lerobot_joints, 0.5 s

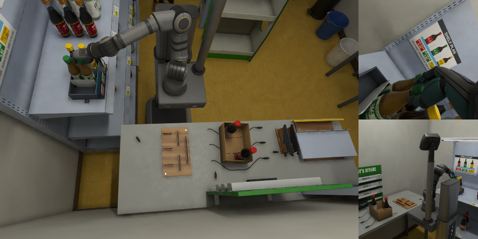R joints 16 -22 -55 115 -72 40 54, 63 -454 317, -23 -33 -92, -1 -94 34, 22, tips 12 21 105, 17 55 105, 2 57 107. Torso joints 536. Base. Camera 650 -109 1098, -34 11 -93, 7 99 9
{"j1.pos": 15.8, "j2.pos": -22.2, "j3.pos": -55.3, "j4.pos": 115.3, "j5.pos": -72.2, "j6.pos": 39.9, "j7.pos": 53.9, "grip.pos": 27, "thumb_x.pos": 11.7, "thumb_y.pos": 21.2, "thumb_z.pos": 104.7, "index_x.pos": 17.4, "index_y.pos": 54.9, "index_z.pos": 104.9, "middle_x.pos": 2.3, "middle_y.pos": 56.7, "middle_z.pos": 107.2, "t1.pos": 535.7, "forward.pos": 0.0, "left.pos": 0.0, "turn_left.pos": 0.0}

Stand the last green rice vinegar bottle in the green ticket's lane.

{"j1.pos": 30.2, "j2.pos": -16.5, "j3.pos": -45.3, "j4.pos": 115.4, "j5.pos": -64.0, "j6.pos": 33.9, "j7.pos": 50.1, "grip.pos": 9, "thumb_x.pos": 12.4, "thumb_y.pos": 40.8, "thumb_z.pos": 98.9, "index_x.pos": 17.0, "index_y.pos": 47.9, "index_z.pos": 102.8, "middle_x.pos": 3.2, "middle_y.pos": 46.3, "middle_z.pos": 103.7, "t1.pos": 535.7, "forward.pos": -0.1, "left.pos": 0.0, "turn_left.pos": 0.0}
